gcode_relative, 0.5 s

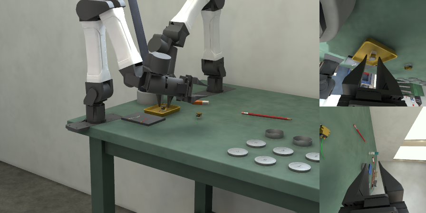R 333 -70 115, 53 83 -18, -4 24 97, 30. L 130 -52 27, 25 -44 -86, 86 51 -1, 30. Camera 1432 -1308 522, -70 66 -27, 69 73 0

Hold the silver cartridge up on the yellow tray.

T1 G91 G1 X0.0 Y0.0 Z0.0 A0.0 B0.0 C0.0 S26.5
T2 G91 G1 X1.0 Y-1.1 Z-2.2 A0.0 B-0.2 C0.3 S18.8
